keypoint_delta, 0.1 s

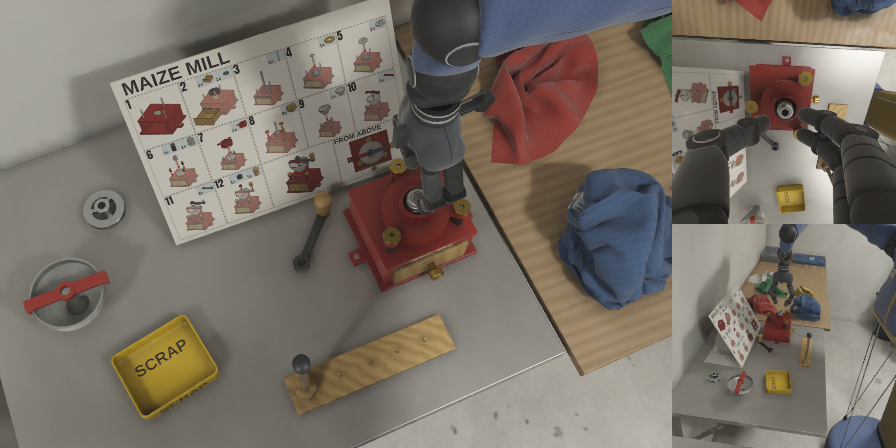R 107 999 504, 0 100 0, 39 0 -92, 35, tips 0 -30 176, 15 28 178, -15 28 178. Base. Camera 1213, -1 92 40, 100 1 0

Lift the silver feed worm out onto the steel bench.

R500505500498499504502499495t500501500i500500500m500500500 B500500500
